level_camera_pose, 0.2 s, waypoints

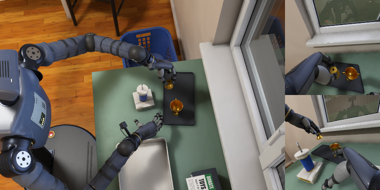R -43 1525 618, -3 63 77, 97 -18 18, 96, tips 15 -12 123, 21 106 124, 4 106 125, -13 107 122, -28 104 102. L 60 1432 762, 20 87 -45, -90 -2 -43, 14, tips 15 -33 124, 23 -63 126, 6 -62 125, -10 -43 56, -22 -42 51. Base. Camera 1607, -4 90 44, 100 4 0
R489881404497563577597482518096t500500500i500500500m500500500r500500500l500500500 L515858440520587455410498457014t500500500i500500500m500500500r500500500l500500500 B500500500

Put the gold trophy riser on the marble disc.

R489881404497562578597482518096 L507849439523587456416495446000t502482493i498511496m500509497l501502502 B501500500
